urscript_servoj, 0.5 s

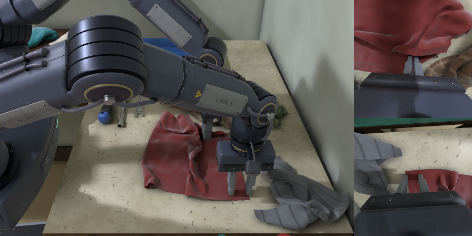R joints 7 61 17 69 -41 59 -60, 599 -176 16, 0 0 -100, -100 7 0, 27. L joints -28 66 -19 72 -2 50 23, 561 24 16, 1 0 -100, -3 100 0, 5. Torso joints 489. Base. Camera 398 -712 611, 9 80 -59, 99 -11 0
servoj([0.1230, 1.0705, 0.2919, 1.1971, -0.7243, 1.0344, -1.0499]) # right
rq_move(192) # right
servoj([-0.4917, 1.1510, -0.3262, 1.2521, -0.0415, 0.8691, 0.3953]) # left
rq_move(243) # left
set_torso([0.489])
set_base([0.000, 0.000, 0.0000])

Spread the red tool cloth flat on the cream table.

servoj([0.1254, 1.0794, 0.2889, 1.1956, -0.7268, 1.0262, -1.0500]) # right
servoj([-0.4900, 1.1531, -0.3262, 1.2502, -0.0417, 0.8699, 0.3944]) # left
rq_move(250) # left
